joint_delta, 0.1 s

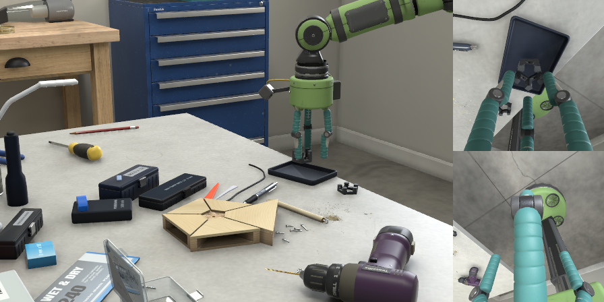R joints 105 29 -82 108 -73 100 -99, 408 -70 1075, 0 0 -100, 0 -100 0, 102. L joints 84 -12 107 67 88 71 7, 539 377 815, 0 0 -100, 89 -45 0, 43. Torso joints 714. Camera -507 1159 1192, 84 -47 -28, -50 -87 -1

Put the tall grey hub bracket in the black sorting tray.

R500501500500500500500500 L498500502498503497498497
